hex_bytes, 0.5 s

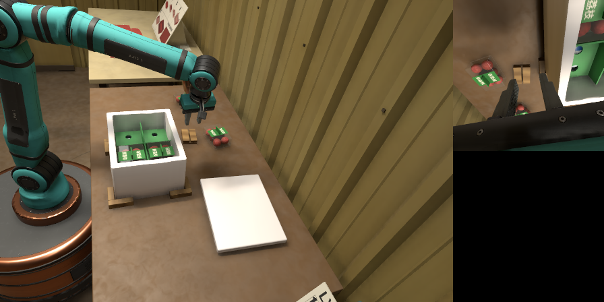R -26 616 857, -11 96 25, -91 0 -41, 34. Base. Camera 810, 10 65 75, 99 -15 0

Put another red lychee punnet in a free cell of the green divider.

5DE319A627C5A6D736AFC800800800
